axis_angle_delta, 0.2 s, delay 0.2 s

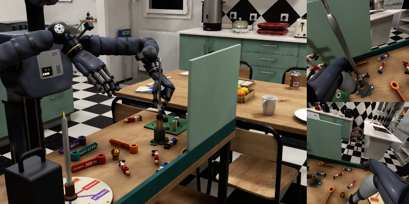R 560 -130 292, 6 40 -92, 99 -17 0, 96, tips 15 -12 123, 21 106 124, 4 106 125, -13 107 122, -28 104 102. L 595 143 156, 5 -39 -92, -99 -11 0, 6, tips 16 -32 124, 16 -60 125, 7 -45 62, -10 -43 56, -22 -42 51. Base. Camera 1373 -966 600, -56 77 -30, 81 59 0

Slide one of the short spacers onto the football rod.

right position: 0.0 0.0 0.0
left position: 0.0 0.0 -2.4; rotation: 0.03 -0.76 0.65 0.1; gripper: 0.0; thumb: 0.2 -1.4 -0.4; index: 0.2 1.3 -0.5; middle: 0.0 0.0 0.0; ring: 0.0 0.0 0.0; little: 0.0 0.0 0.0
base: 0.0 0.0 0.0
